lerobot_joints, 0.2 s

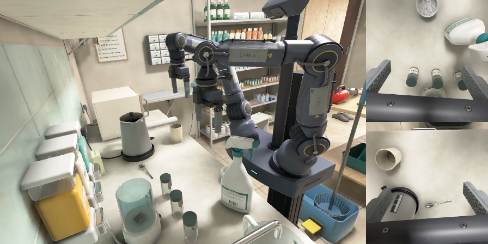R joints -20 10 1 74 -19 103 13, 404 -206 327, -2 0 -100, -7 100 0, 110. L joints -32 23 -2 73 -17 95 31, 439 85 286, 0 0 -100, 0 100 0, 110. Torso joints 496. Camera 751 599 547, -36 -85 -39, -90 42 -7
{"right_j1.pos": -19.6, "right_j2.pos": 10.3, "right_j3.pos": 0.7, "right_j4.pos": 74.4, "right_j5.pos": -19.0, "right_j6.pos": 103.2, "right_j7.pos": 13.3, "right_grip.pos": 100, "left_j1.pos": -32.1, "left_j2.pos": 22.6, "left_j3.pos": -1.8, "left_j4.pos": 72.8, "left_j5.pos": -16.6, "left_j6.pos": 94.8, "left_j7.pos": 30.5, "left_grip.pos": 100, "t1.pos": 495.9}

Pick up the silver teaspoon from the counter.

{"right_j1.pos": -18.4, "right_j2.pos": 19.5, "right_j3.pos": 1.8, "right_j4.pos": 66.8, "right_j5.pos": -19.5, "right_j6.pos": 106.3, "right_j7.pos": 0.6, "right_grip.pos": 64, "left_j1.pos": -31.2, "left_j2.pos": 21.3, "left_j3.pos": -2.1, "left_j4.pos": 69.0, "left_j5.pos": -16.9, "left_j6.pos": 99.4, "left_j7.pos": 27.8, "left_grip.pos": 100, "t1.pos": 495.8}
